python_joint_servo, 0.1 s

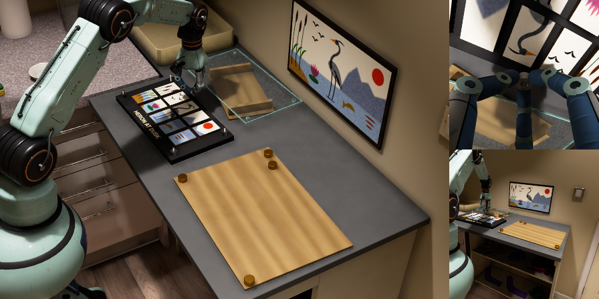R joints -32 40 72 -5 62 -61, 503 323 78, -1 -1 -100, -10 100 -1, 13, tips 0 -15 146, 13 7 146, -12 7 146. Torso joints 286. Base. Camera 7 -1197 1171, 28 71 -64, 93 -37 0
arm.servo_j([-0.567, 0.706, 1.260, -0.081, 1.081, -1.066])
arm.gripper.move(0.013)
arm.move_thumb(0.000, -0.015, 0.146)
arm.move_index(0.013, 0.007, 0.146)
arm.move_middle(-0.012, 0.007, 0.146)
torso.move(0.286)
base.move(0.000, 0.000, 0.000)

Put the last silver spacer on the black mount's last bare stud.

arm.servo_j([-0.652, 0.790, 1.111, -0.076, 1.149, -1.242])
arm.gripper.move(0.000)
arm.move_thumb(0.000, -0.007, 0.142)
arm.move_index(0.003, 0.002, 0.141)
arm.move_middle(-0.002, 0.002, 0.141)
